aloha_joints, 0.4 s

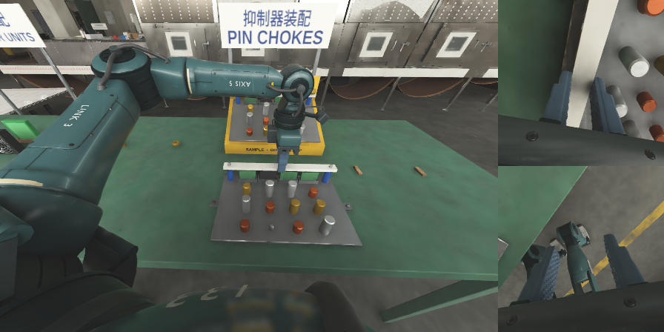R joints 138 70 -105 113 -63 112 63, 341 -331 1053, 0 0 -100, -30 -96 0, 50. L joints 109 26 -102 92 -73 87 -6, 473 90 921, -1 1 -100, -94 -35 1, 21. Torso joints 279. Base. Head 23 40. Camera 108 33 1217, 71 30 -64, 39 -92 0
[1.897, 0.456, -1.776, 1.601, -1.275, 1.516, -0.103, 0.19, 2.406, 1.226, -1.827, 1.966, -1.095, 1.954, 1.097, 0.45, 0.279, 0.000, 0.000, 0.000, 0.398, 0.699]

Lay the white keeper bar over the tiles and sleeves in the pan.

[1.887, 0.456, -1.780, 1.606, -1.285, 1.505, -0.100, 0.00, 2.406, 1.226, -1.827, 1.966, -1.095, 1.954, 1.097, 0.45, 0.279, 0.000, 0.000, 0.000, 0.397, 0.699]
